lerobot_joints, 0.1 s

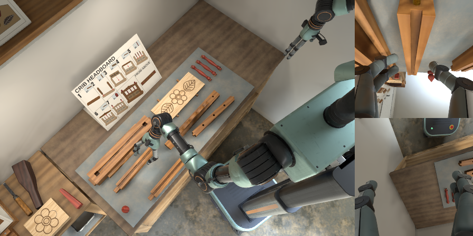R joints -21 129 129 108 -49 -51, 381 -351 337, 0 0 -100, 0 100 0, 126, tips 0 -75 146, 12 74 147, -12 74 147. L joints 8 15 81 -24 -98 11, 415 487 73, -18 62 -76, -96 -28 0, 53, tips 0 36 146, 12 -35 147, -12 -35 147. Torso joints 881. Base. Camera 59 531 1415, 30 -20 -93, -56 -83 0
{"right_j1.pos": -20.9, "right_j2.pos": 129.4, "right_j3.pos": 128.7, "right_j4.pos": 108.4, "right_j5.pos": -49.5, "right_j6.pos": -50.6, "right_grip.pos": 100, "right_thumb_x.pos": 0.0, "right_thumb_y.pos": -74.9, "right_thumb_z.pos": 145.6, "right_index_x.pos": 11.5, "right_index_y.pos": 73.6, "right_index_z.pos": 146.7, "right_middle_x.pos": -11.5, "right_middle_y.pos": 73.6, "right_middle_z.pos": 146.7, "left_j1.pos": 7.9, "left_j2.pos": 15.1, "left_j3.pos": 80.6, "left_j4.pos": -24.2, "left_j5.pos": -98.1, "left_j6.pos": 11.3, "left_grip.pos": 42, "left_thumb_x.pos": 0.0, "left_thumb_y.pos": 35.5, "left_thumb_z.pos": 145.9, "left_index_x.pos": 11.5, "left_index_y.pos": -34.7, "left_index_z.pos": 146.5, "left_middle_x.pos": -11.5, "left_middle_y.pos": -34.7, "left_middle_z.pos": 146.5, "t1.pos": 881.2, "forward.pos": 0.0, "left.pos": 0.0, "turn_left.pos": 0.0}

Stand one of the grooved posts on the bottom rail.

{"right_j1.pos": -20.9, "right_j2.pos": 129.5, "right_j3.pos": 128.8, "right_j4.pos": 108.5, "right_j5.pos": -49.4, "right_j6.pos": -50.6, "right_grip.pos": 100, "right_thumb_x.pos": 0.0, "right_thumb_y.pos": -74.9, "right_thumb_z.pos": 145.6, "right_index_x.pos": 11.5, "right_index_y.pos": 73.6, "right_index_z.pos": 146.8, "right_middle_x.pos": -11.5, "right_middle_y.pos": 73.6, "right_middle_z.pos": 146.8, "left_j1.pos": 7.9, "left_j2.pos": 16.3, "left_j3.pos": 77.8, "left_j4.pos": -23.0, "left_j5.pos": -95.5, "left_j6.pos": 12.3, "left_grip.pos": 43, "left_thumb_x.pos": 0.0, "left_thumb_y.pos": 35.8, "left_thumb_z.pos": 145.9, "left_index_x.pos": 11.5, "left_index_y.pos": -34.6, "left_index_z.pos": 146.6, "left_middle_x.pos": -11.5, "left_middle_y.pos": -34.6, "left_middle_z.pos": 146.6, "t1.pos": 881.2, "forward.pos": -0.2, "left.pos": 0.0, "turn_left.pos": 0.0}
